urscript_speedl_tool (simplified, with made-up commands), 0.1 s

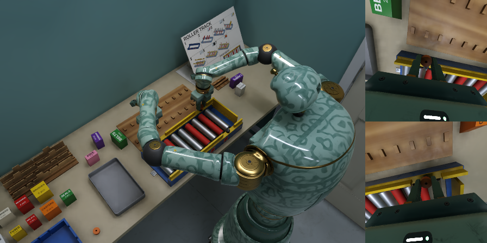R 108 1199 1039, -1 100 0, 73 0 68, 26. L -130 1179 874, 0 100 0, 73 0 68, 26. Base. Camera 2134, 1 79 62, 100 -1 0

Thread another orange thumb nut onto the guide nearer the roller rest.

right: speedl(in_tool([0.000, 0.000, 0.000, 0.00, 0.00, 0.00]), a=5)
right: rq_move(255)
left: speedl(in_tool([-0.128, 0.027, 0.010, 0.00, 0.00, 0.00]), a=5)
left: rq_move(255)
set_base([0.000, 0.000, 0.00])
